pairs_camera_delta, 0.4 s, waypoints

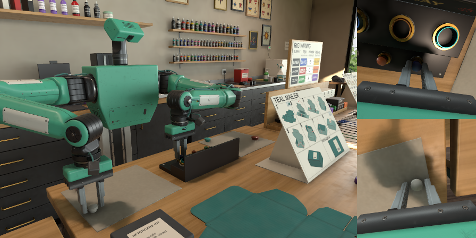R -229 228 636, 1 97 24, -77 17 -62, 35. L 7 135 904, 2 97 23, -77 16 -62, 21. Base. Camera 1250, -2 -97 -24

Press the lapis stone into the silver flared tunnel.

R: position x=+1 y=+1 z=-1 grip=-35 | L: position x=+1 y=+0 z=+0 rotation rx=+0.2 ry=+0.0 rz=+0.0 grip=+15 | base forward=+0 left=+0 turn_left=+0.0
